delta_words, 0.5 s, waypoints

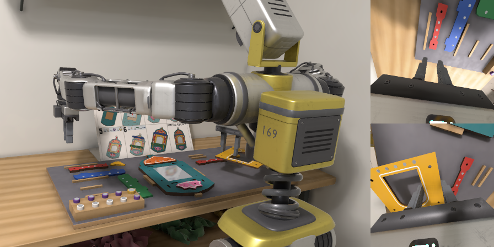R 197 417 1269, 0 100 0, -83 0 56, 43. L -373 372 1152, 0 100 -1, 50 0 -87, 25. Base. Camera 509, 2 25 97, 100 -7 0

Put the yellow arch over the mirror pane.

R left 132 near 62 ccw 32 close 10 L right 0 B500500500
